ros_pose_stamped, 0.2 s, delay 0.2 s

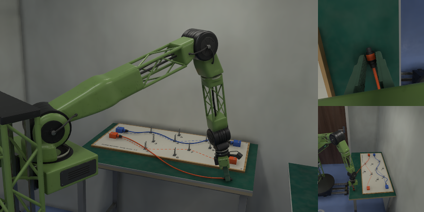R 873 -269 5, 16 -22 -96, -83 -56 -1, 22. Base. Camera -553 -1064 859, 71 64 -29, 67 -74 4
pose: {position: {x: 0.8728, y: -0.2693, z: 0.0047}, orientation: {x: 0.873, y: -0.467, z: 0.125, w: 0.060}}
gripper: {position: 0.0221}
base: {forward: 0.0000, left: 0.0000, turn_left: 0.000}

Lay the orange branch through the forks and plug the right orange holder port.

pose: {position: {x: 0.8728, y: -0.2693, z: 0.0039}, orientation: {x: 0.873, y: -0.467, z: 0.125, w: 0.060}}
gripper: {position: 0.0004}
